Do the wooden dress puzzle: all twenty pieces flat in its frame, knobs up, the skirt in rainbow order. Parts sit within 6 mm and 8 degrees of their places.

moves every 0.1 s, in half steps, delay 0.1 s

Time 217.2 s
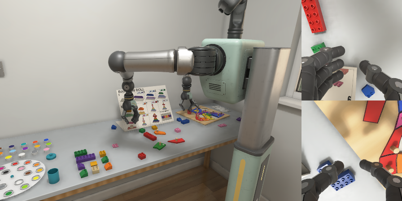C518 R573631616507600501599493511024t500478645i523603629m500520647r477599632e634520611 L472625535506600503413506452024t500522645i523480646m500480647r477480647e467524465

R420502402500476500500e409514487
R418500403498474501500e407508481
R420500404498474501500
R418502403500476500500
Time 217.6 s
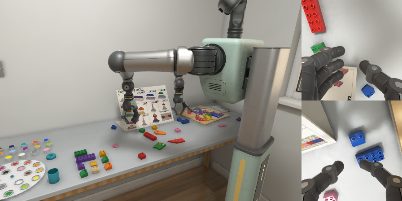C518 R555632595506600502595493529024t500478645i523603629m500520647r477599632e615522609 L472625535506600503413506452024t500522645i523480646m500480647r477480647e467524465

R418502403500476500500
R420500404500476500500
R420502404498478501500
R418502403498480501500
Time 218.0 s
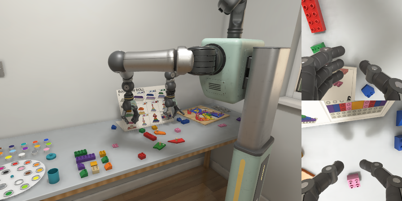C518 R537632574506600503589493546024t500478645i523603629m500520647r477599632e594524600 L472625535506600503413506452024t500522645i523480646m500480647r477480647e467524465

R421504406501482502500
R422508408501484502500
R434514423500488500500
R454518444498492501500
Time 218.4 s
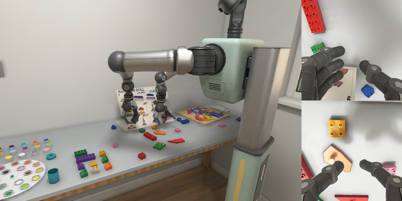C518 R520634554506600504582493557024t500478645i523603629m500520647r477599632e574528585 L472625535506600503413506452024t500522645i523480646m500480647r477480647e467524465

R476518470499494503500
R494514490
R500508500
R503502501500500500500
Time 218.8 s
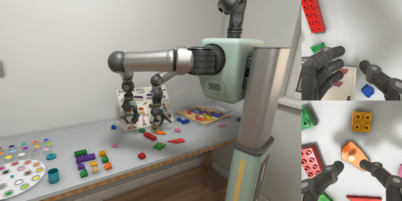C518 R514638548505600504580493560024t500478645i523603629m500520647r477599632e568531577 L472625535506600503413506452024t500522645i523480646m500480647r477480647e467524465

hold
hold
hold
hold
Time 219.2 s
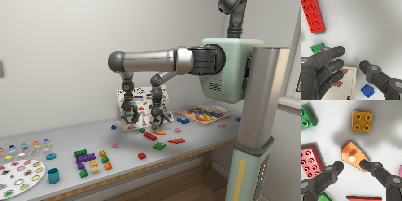C518 R514638548505600504580493560024t500478645i523603629m500520647r477599632e567531576 L472625535506600503413506452024t500522645i523480646m500480647r477480647e467524465

hold
R506500501 L504496502
R507500503
hold
L503498501
hold
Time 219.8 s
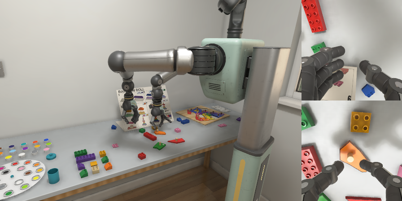C518 R515638548505600504580493560024t500478645i523603629m500520647r477599632e568531577 L472625535506600503413506452024t500522645i523480646m500480647r477480647e467524465

hold
R502502499
R502506499
R504512500
R504516500
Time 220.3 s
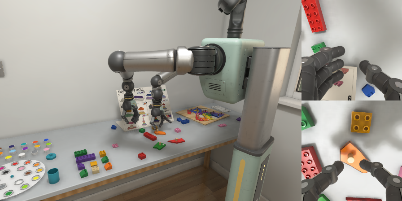C518 R515639548505600504580493560024t500478645i523603629m500520647r477599632e568532577 L472625535506600503413506452024t500522645i523480646m500480647r477480647e467524465

R503518498
R502518499
R503516501
R503512501
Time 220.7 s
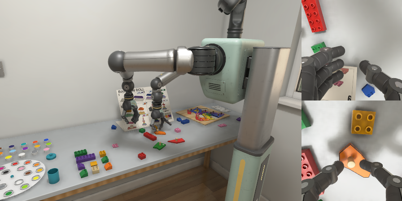C518 R515644548505600504580493560024t500478645i523603629m500520647r477599632e567534576 L472625535506600503413506452024t500522645i523480646m500480647r477480647e467524465

R503506501
hold
hold
Rt500501500m500499500r500504497
Rt500504500m500496500
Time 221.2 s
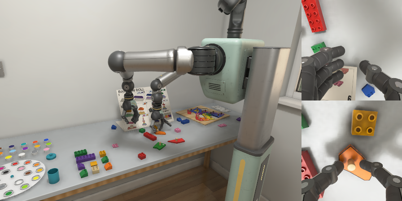C518 R515645548505600504580493560024t500478645i523603629m500520647r477599632e567535575 L472625535506600503413506452024t500522645i523480646m500480647r477480647e467524465

Rt500505500m500495500
Rt500505500m500495500
Rt500505500m500495500
Rt500505500m500495500
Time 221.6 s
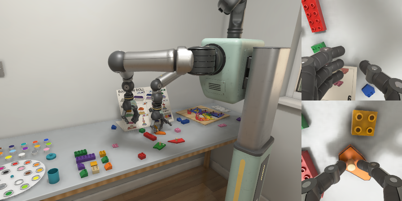C518 R515645548505600504580493560015t500483645i523603629m500515647r477602629e567535575 L472625535506600503413506452024t500522645i523480646m500480647r477480647e467524465

Rt500505500m500495500
Rt500501500m500497500
Rt500503499i500499501m500495498r500499501
Rt500505498i500494505m500491496r500495504
Rr500494505
